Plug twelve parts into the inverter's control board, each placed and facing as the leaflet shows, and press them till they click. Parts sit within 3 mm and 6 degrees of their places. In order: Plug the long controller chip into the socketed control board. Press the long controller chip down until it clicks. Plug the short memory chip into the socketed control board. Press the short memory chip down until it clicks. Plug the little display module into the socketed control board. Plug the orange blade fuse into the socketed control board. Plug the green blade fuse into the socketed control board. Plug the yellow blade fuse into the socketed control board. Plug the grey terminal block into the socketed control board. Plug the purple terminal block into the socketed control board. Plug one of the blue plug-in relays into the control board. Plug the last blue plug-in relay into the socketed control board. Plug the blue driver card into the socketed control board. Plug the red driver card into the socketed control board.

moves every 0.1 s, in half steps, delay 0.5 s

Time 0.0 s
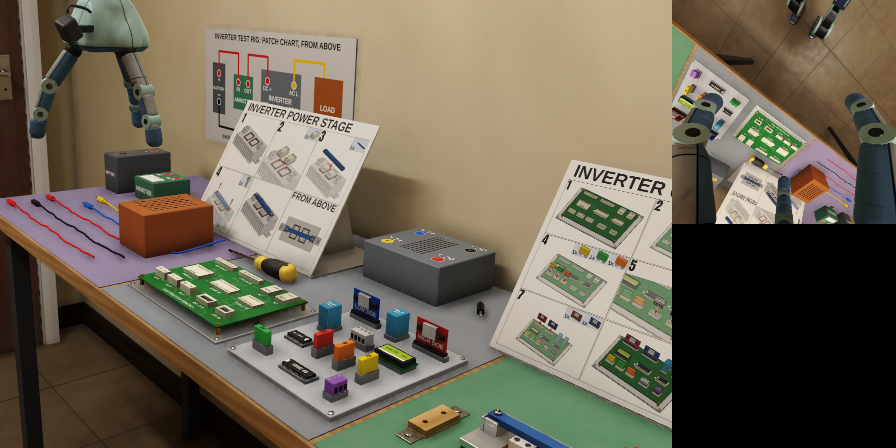C516 R434535465500600500422500562142t500418647i571541647m429541647e388449396

hold
B504501498
B515503491
B530505483
B543508476
B552509471
B557510468
B557510467
B552509470
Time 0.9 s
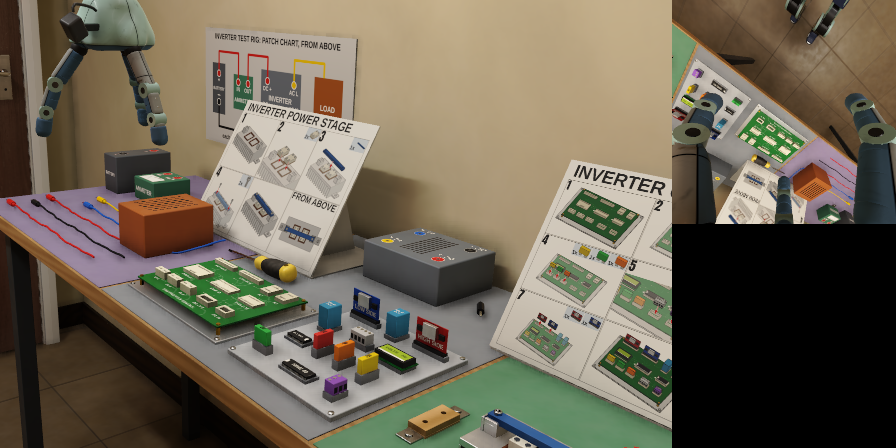C516 R439535468501600501423500564142t500418647i571541647m429541647e391449401

B545507474
B533505481
B518503489
hold
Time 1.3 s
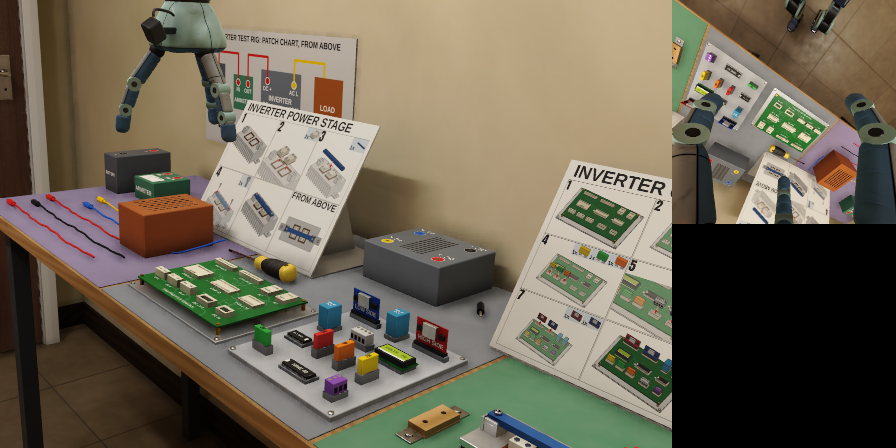C516 R461535484500600500430500571142t500418647i571541647m429541647e406449420

hold
hold
hold
hold
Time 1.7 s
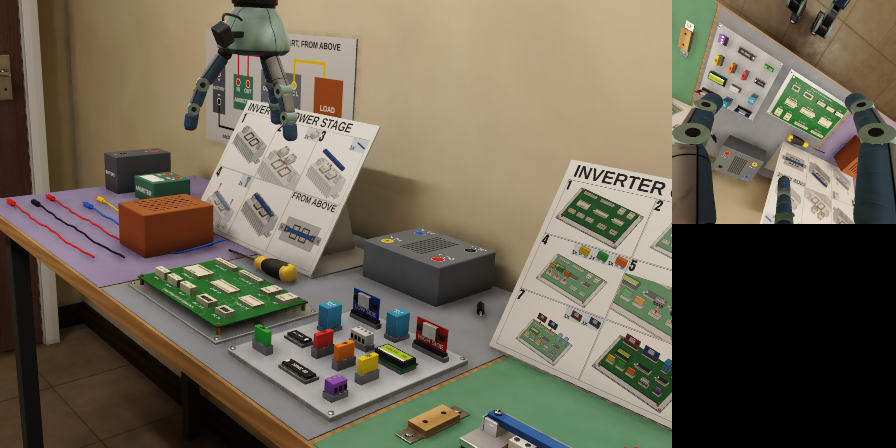C516 R476536492500600500434500575142t500418647i571541647m429541647e417449432

hold
hold
hold
hold
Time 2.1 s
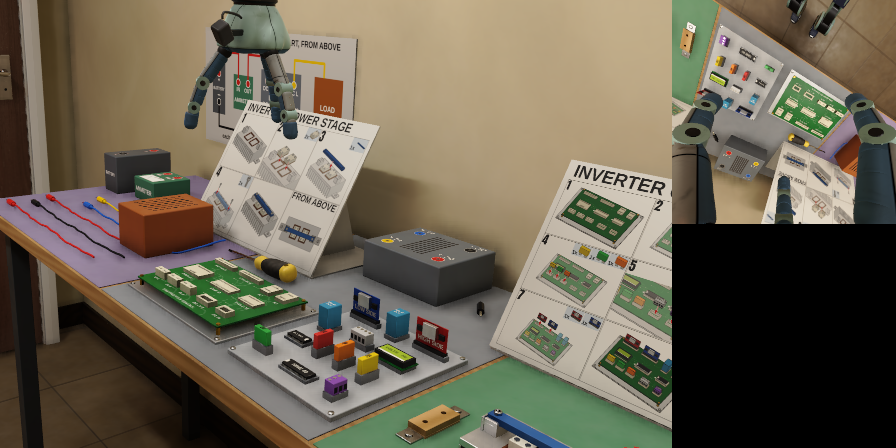C516 R475535491500600500434500575142t500418647i571541647m429541647e416449431

hold
hold
hold
hold
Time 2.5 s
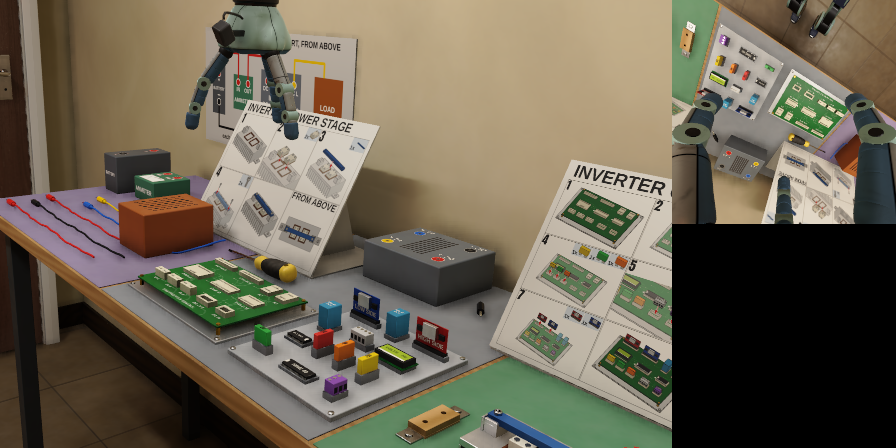C516 R475535491500600500434500575142t500418647i571541647m429541647e416449431

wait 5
R506496491500502500500t500509500i492495500m508495500
R511492482500506500500t500512500i490494500m510494500
R520494468500512500500t500511500i490495500m510495500
R527500455500518500500t500508499i491495499m509495499
R537500441500526500500t500506500i491495500m509495500
R543502432500532500500t500505500i491494500m509494500
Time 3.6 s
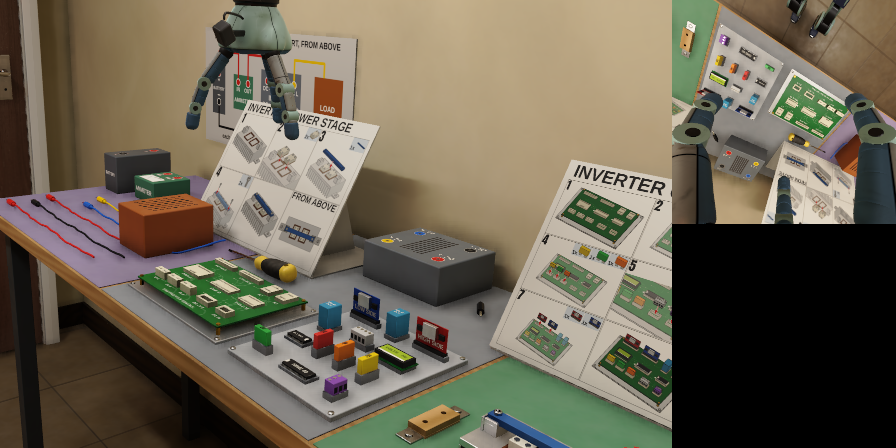C516 R475535491500600500434500575142t500418647i571541647m429541647e416449431

R546512427500538500500t500506500i490494500m510494500
R544528430498544500500t500507500i490494500m510494500
R536554445498550500500t500508500i490495500m510495500
R526576459498552500500t500508500i490494499m510494499
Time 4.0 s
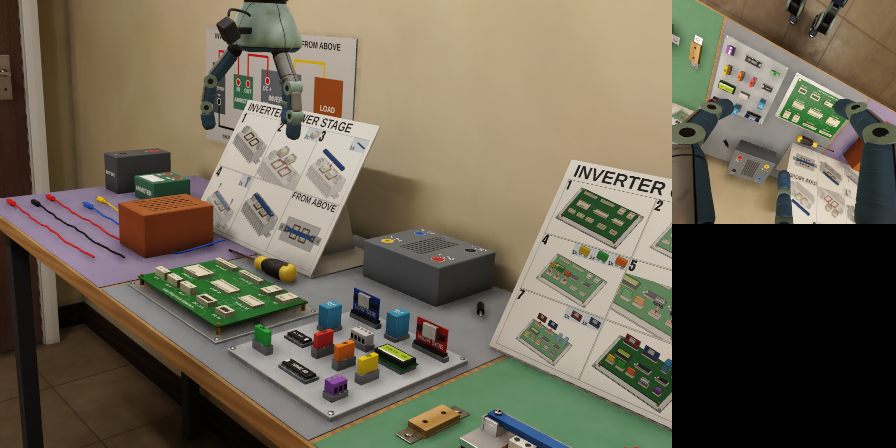C516 R480534483500600501443500582118t500432647i557533647m443533647e416448428

R518586469498554500500t500508500i490494495m510494495
R513588479500556500500t500508500i490494492m510494492
R510592484500554500500t500509500i488493487m512493487
R507594487498554500500t500511496i490494490m510494490
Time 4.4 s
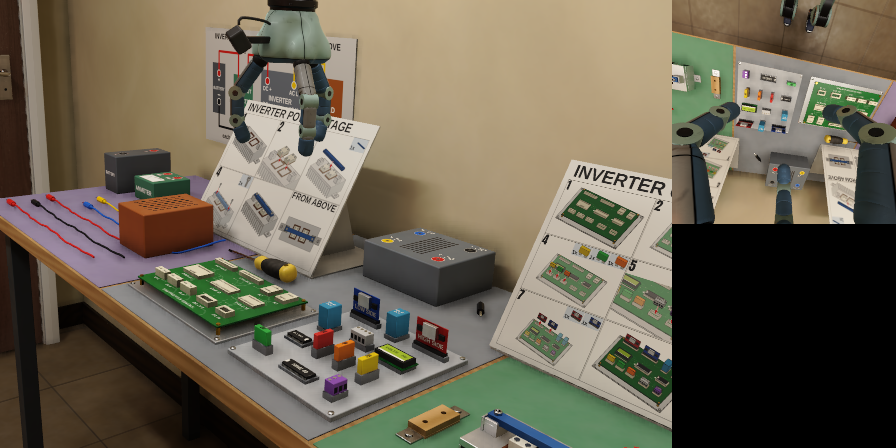C516 R490539468500600501471499596095t500440647i546527647m454527647e420448426

R504592491499552498500t500512492i491495493m510495493
R504594493500552498500t500512489i493496498m507496498
R503590495500548500500t500512489
R503586497500542500500t500510493
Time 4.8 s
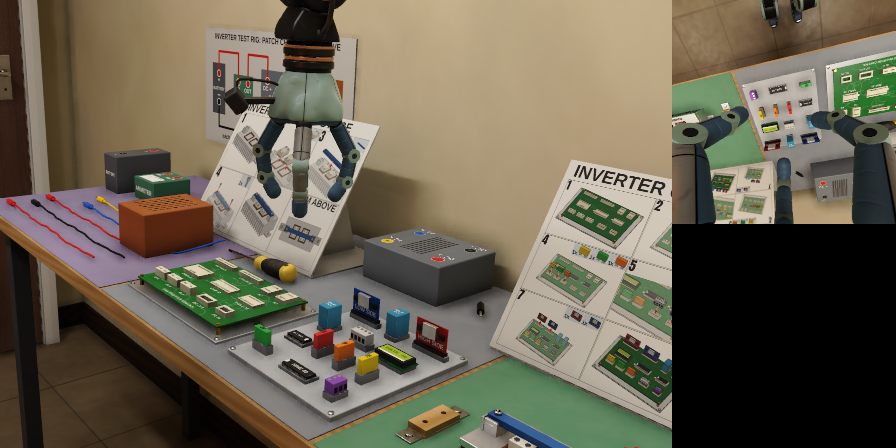C516 R494558461499600501513500599069t500450647i534519641m466519641e428453429

R500580498500534498500t500508497
R499570498500528498500t500506499
R499560498500522500500t500496503i495497498m505497498
R500548500500516500500t500505497i484491489m516491489
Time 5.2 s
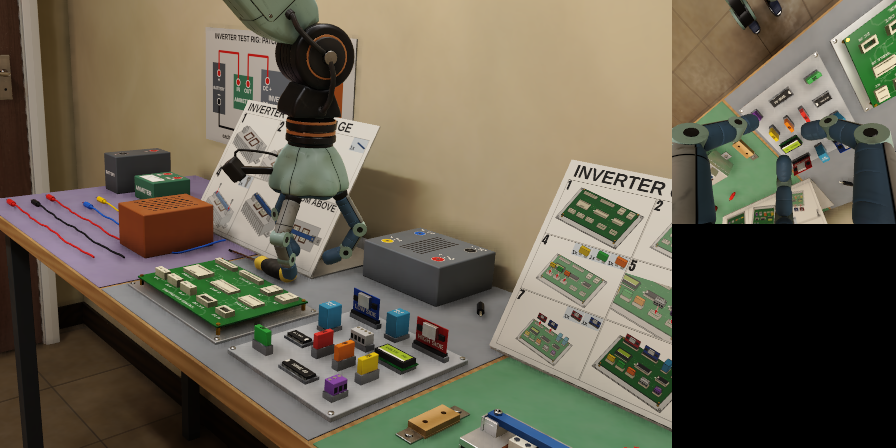C516 R495579459500600500551500586042t500465638i523513633m477513633e438459433

R502538500500510498500t500502499i501500500m499500500
R500530500
R500514500500502500500
R500504500i504503502m496503502
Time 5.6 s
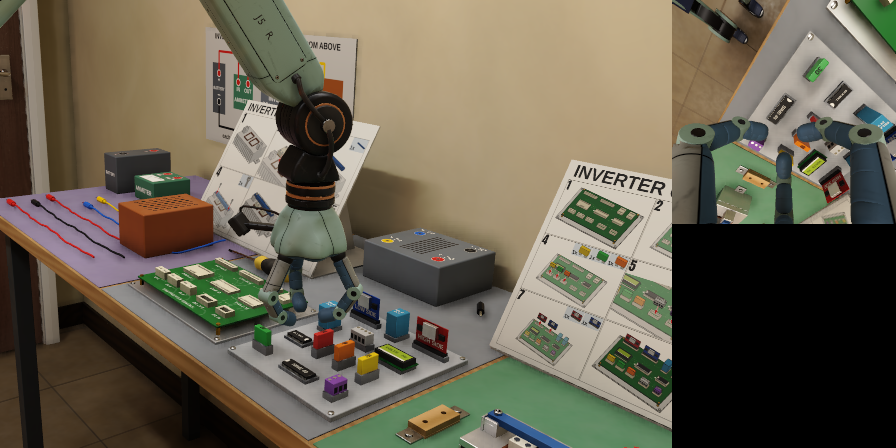C516 R495596459500600500571500571033t500474633i521512633m479512633e447467437

hold
hold
R498506500
R498514500500498500500
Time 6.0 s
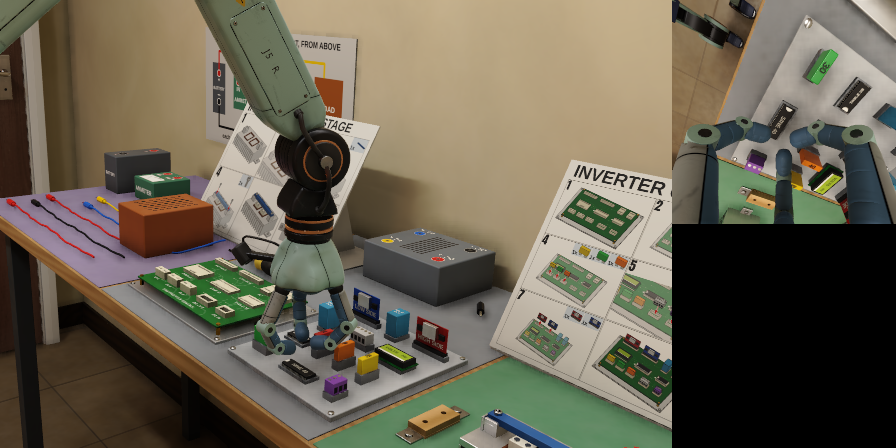C516 R496604459500600500575500566028t500476632i518510631m482510631e450470439

R500520500
R500522500
R500518500
R500512500t500505500i496498500m504498500
R500508500
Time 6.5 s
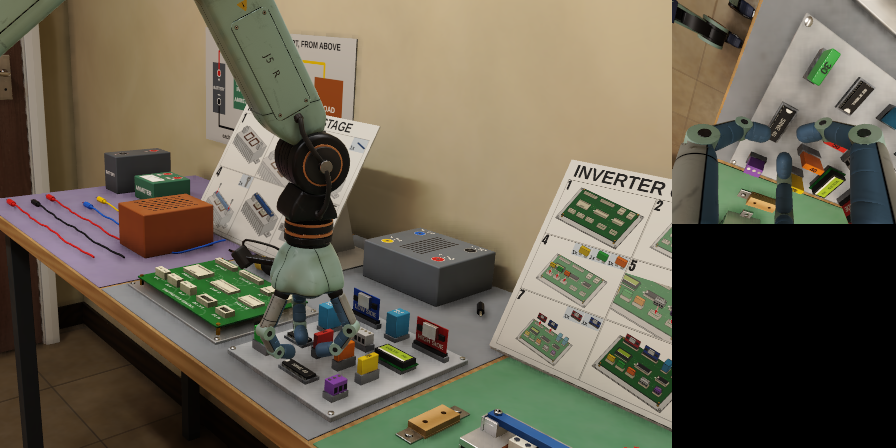C516 R495605459500600500575500566031t500476632i520512632m480512632e451471439

R500506500t500505500i496498500m504497500
Rt500504500i496497500m504497500
Ri496497500m504497500
Rt500498500i496497500m502499500
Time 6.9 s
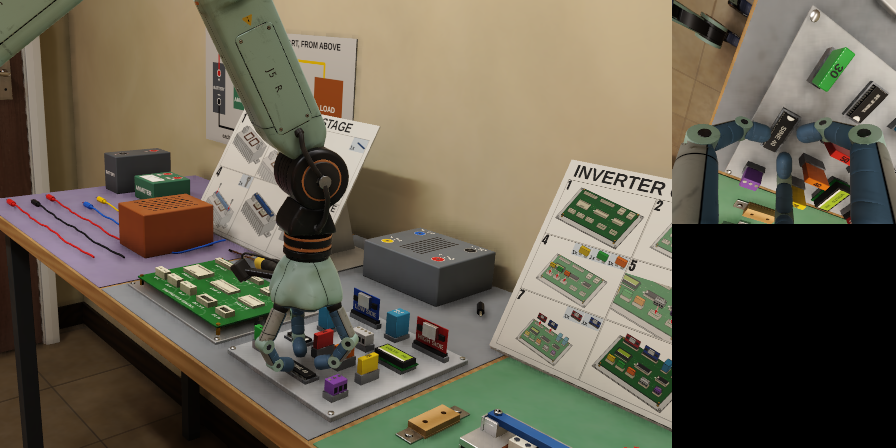C516 R495609459500600500575500566031t500476632i520512632m480512632e453474440

Ri496497500m499500500
Ri495497500
Rt500503500i499499499m502498499
Rt500505499i499499498m505497498
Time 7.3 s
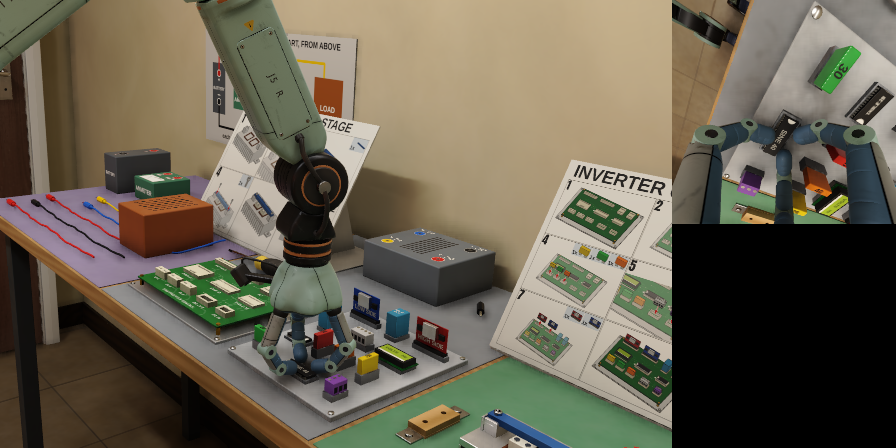C516 R495610459500600500575500566021t500481633i516509633m484509633e453474440

hold
Ri499497498
hold
R500498500m501497499
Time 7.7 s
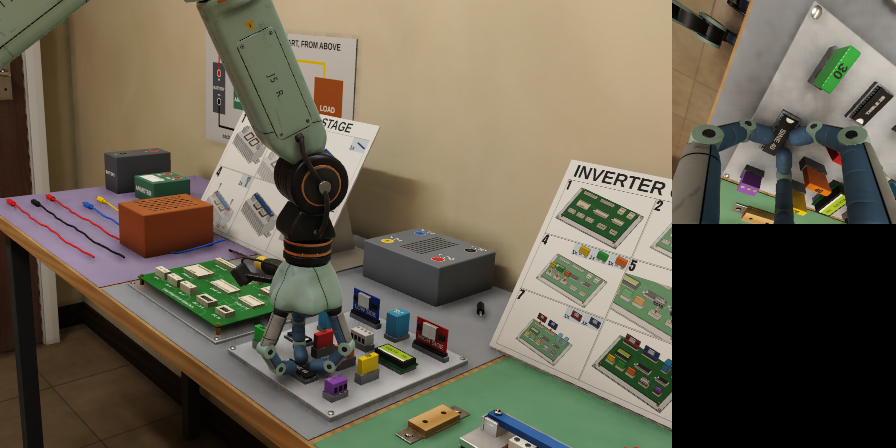C516 R495610459500600500575500566019t500479632i511507633m484509633e453474440

R500482500
R499462504
R488448526i498498498m502498498
R473446551
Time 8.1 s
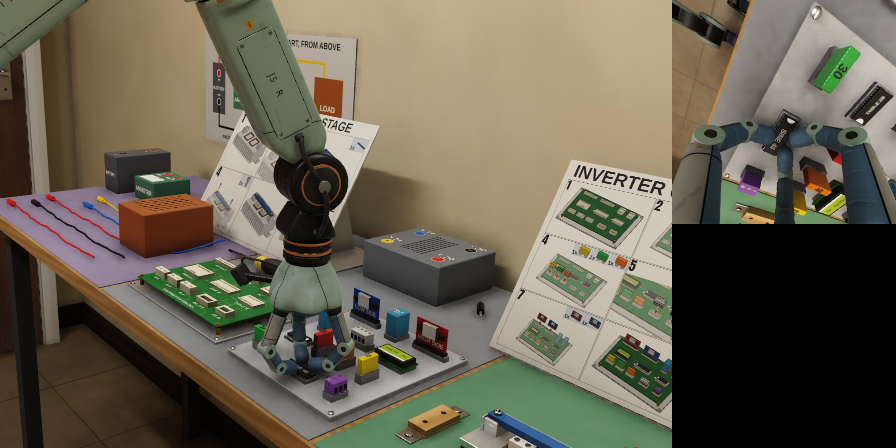C516 R495610459500600500575500566016t500481633i512509632m488509632e453474440

R458464580
R448484603
R444496612
R442500613
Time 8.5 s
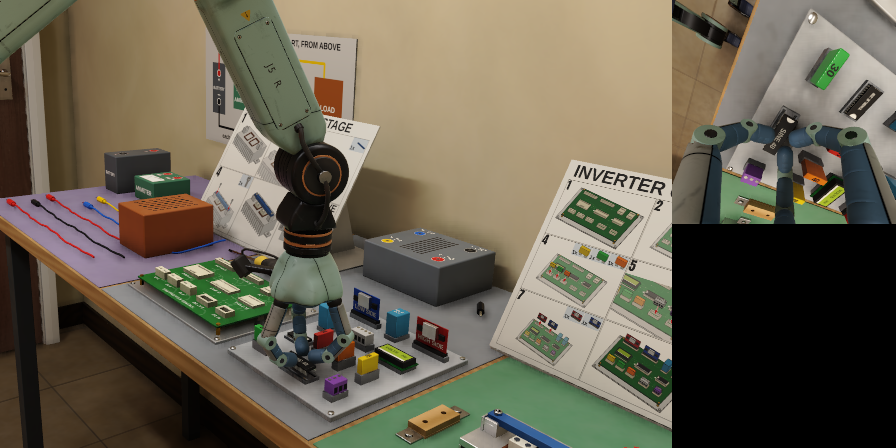C516 R495604460500600500575500566016t500480633i511508632m488508632e448469439

R442500613
R443500610
R445502610
R449506601
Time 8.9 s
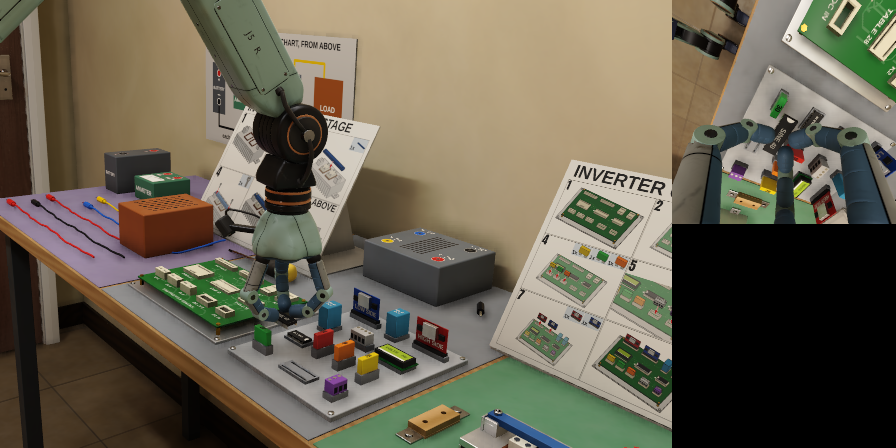C516 R485597479500600500575500566015t500481633i510508631m489508631e441468447

R457512586
R465518568
R478526542
R489530522
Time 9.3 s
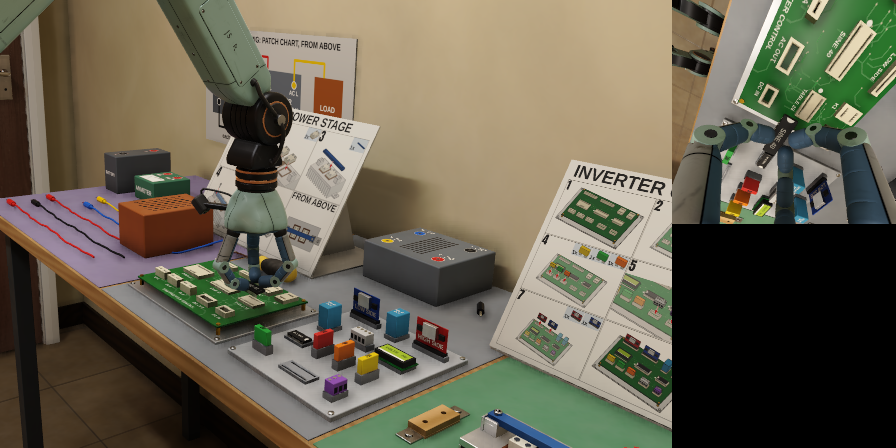C516 R470598506500600499575500566015t500481633i510508631m489508631e435472459

R496520507
hold
hold
hold
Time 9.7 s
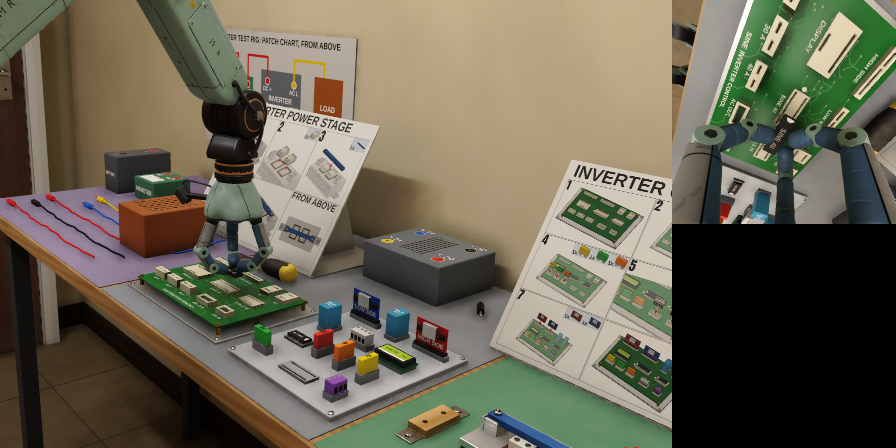C516 R463600521500600500575500566015t500481633i510508631m489508631e432478468

R500502500500502500500
R500504500
R500506500500502500500
R500506500
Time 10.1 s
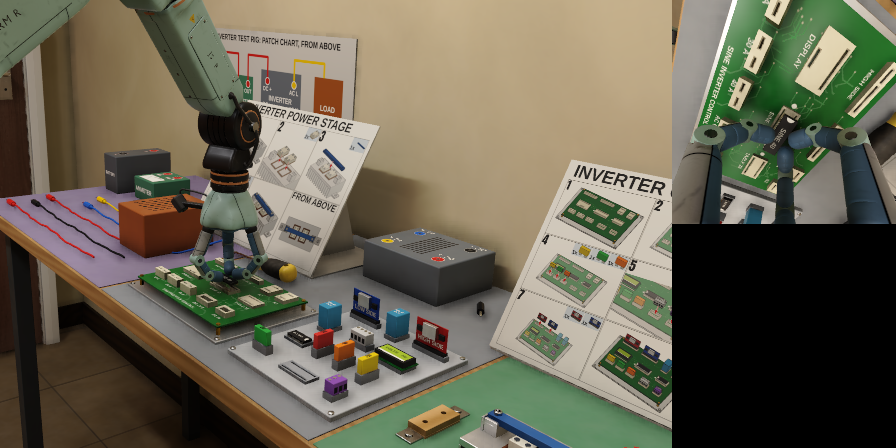C516 R462604522500600500575500566015t500481633i510508631m489508631e432480469

R500506500
R500506500
R500506500
R498506500
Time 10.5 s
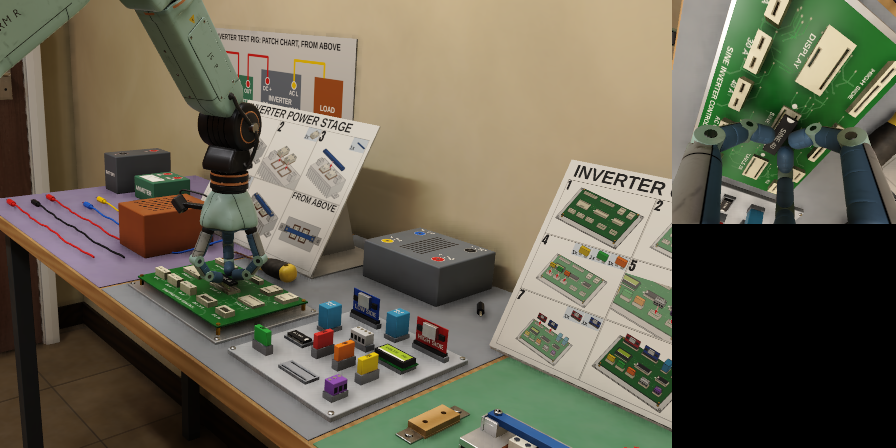C516 R462605522500600500576500565015t500481633i510508631m489508631e432480469

hold
hold
R500502500
hold
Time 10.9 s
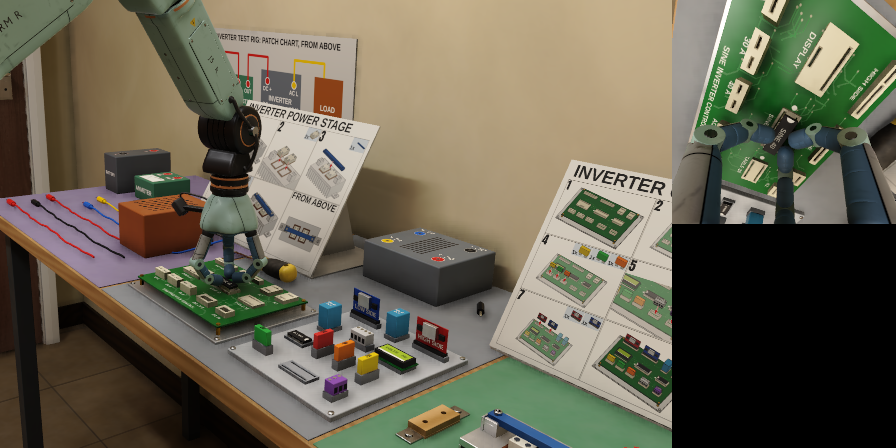C516 R462606522500600500576500565015t500481633i510508631m489508631e433481470

Rt500502499
R500500500t500501500i500499500m500499500
Rt500499500i501501500m499501500
Rt500497500i503502500m497502500
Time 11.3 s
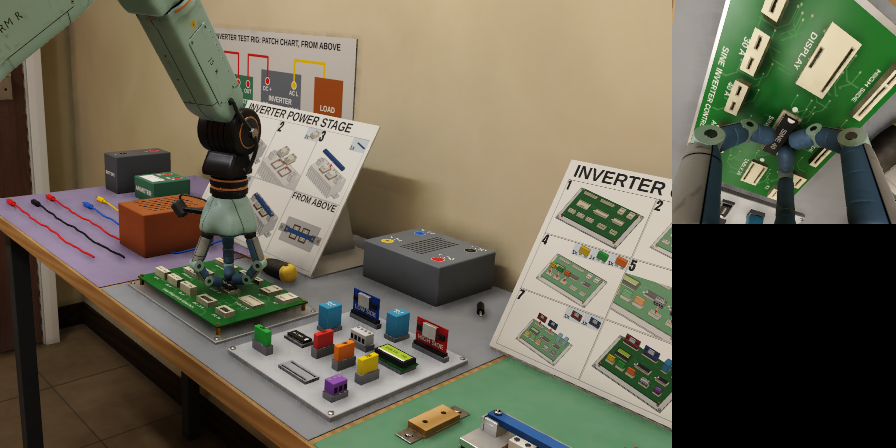C516 R462606522500600500576500565015t500481633i510509631m489509631e433481470

Rt500494500i505503500m495503500
Rt500497500i507503501m494503501
Rm494501501
Ri505500501
hold
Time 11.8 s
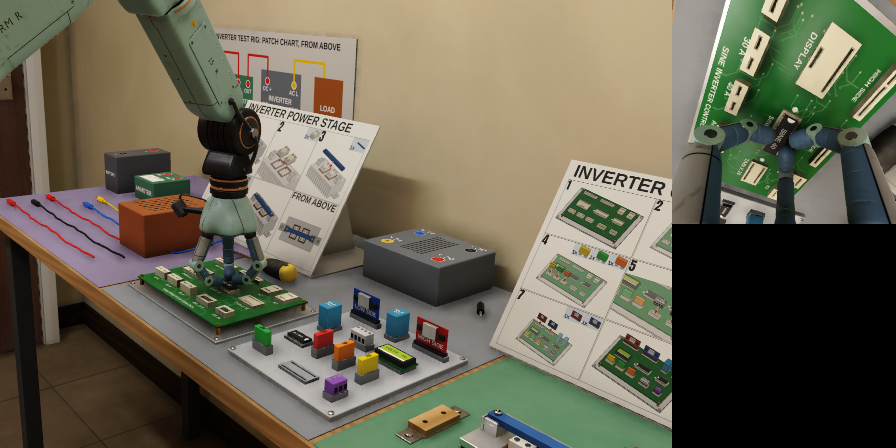C516 R462606522500600500576500565017t500480633i511509631m489509631e433481470

hold
R500498500
R500492500
R500488500t500506500i496498500m504497500
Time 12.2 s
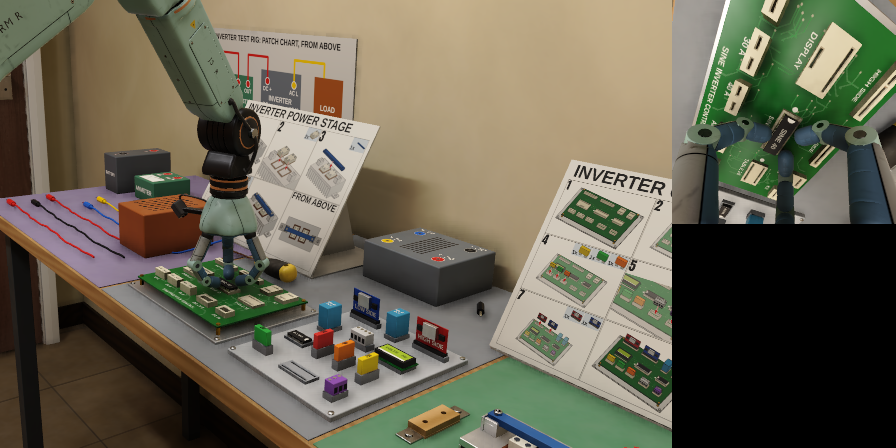C516 R462606522500600500576500565027t500477633i518512632m482511632e433481470

R499492498
R497498497i496498500
R495500497t500504500i496497500m504498500
R495502497t500503500i496497500m504498500
R497506497500498500500t500503500i496497500m504498500
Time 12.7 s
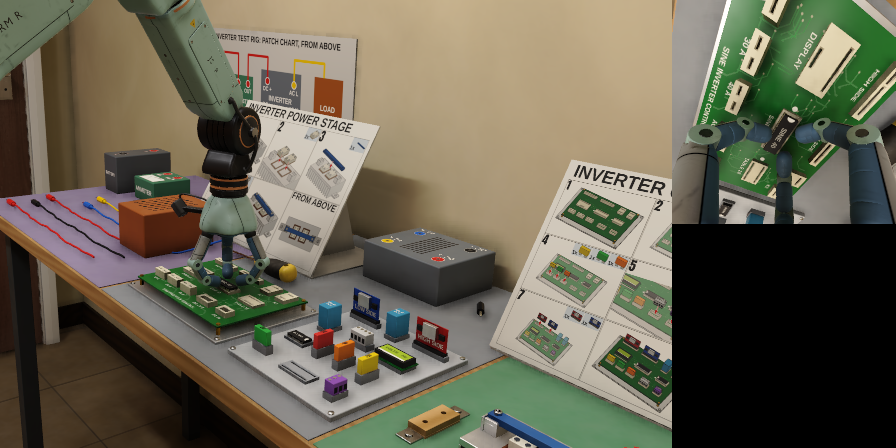C516 R462605522500600500576500565028t500477633i519511632m481511632e432480469

R498512500t500504500i496498500m504498500
R500514500t500504500i496498500m504498500
R500514500t500504500i496498500m504498500
R500520500t500500499i496498501m504498501
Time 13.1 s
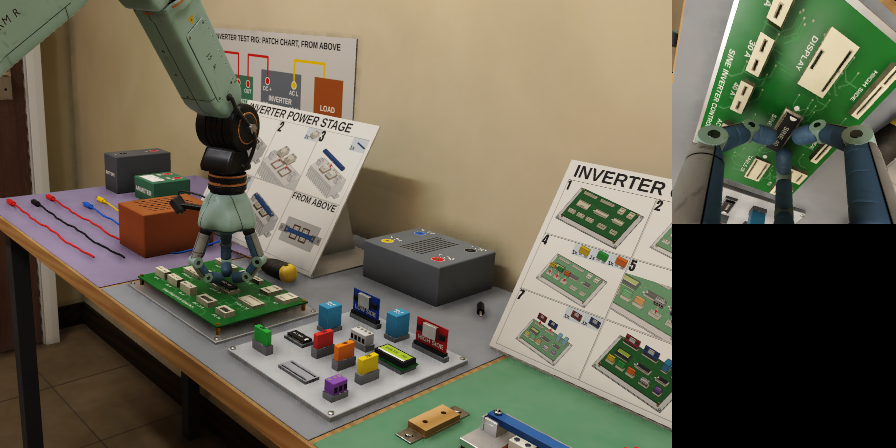C516 R461605522500600500576500565017t500484633i514508632m486508632e432479469

R500524500i497498501m503498501
Ri497498502m503498502
Ri497499502
Ri499501502m498502502
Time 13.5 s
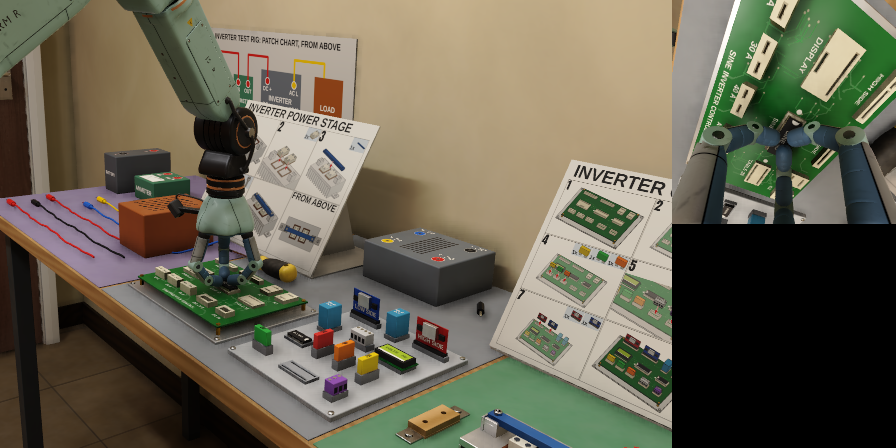C516 R461606522500600500576500566008t500487633i510506632m490506632e432480470

R499522498t500502499i499501500m501501500
R499518498t500503498i498500499m502500499
R499500498498502501500t500502500i500501501m500501501
R503478495498508500500t500498500i505504502m495504502
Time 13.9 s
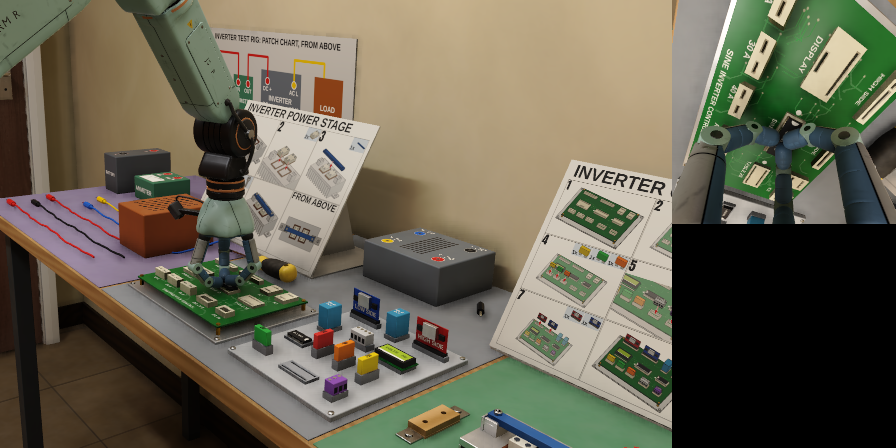C516 R461607522500600501576499565004t500485633i507502631m493503631e432480470

R520456476500530500500t500492501i511508502m489507502
R538446452500554500500t500491501i511507502m489507502
R553464435500574500500i508505501
R559484426500586500500
R559496426500592500500
